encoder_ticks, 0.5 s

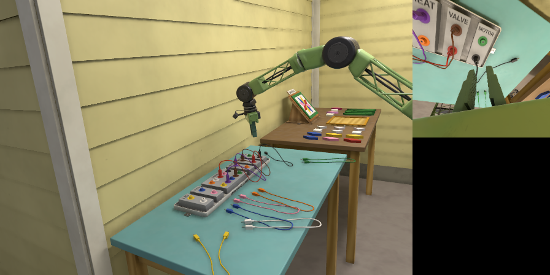R joints 2 47 69 -8 67 144, 1017 -64 973, -6 -13 -99, 60 -79 7, 22. Torso joints 554. Base. Camera 360 1349 1400, 54 -80 -26, -84 -54 -8
2070,2583,2830,1956,2815,3690,22,554,0,0,2048

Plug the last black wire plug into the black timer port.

2154,2509,3014,2198,2468,3695,22,554,0,0,2048
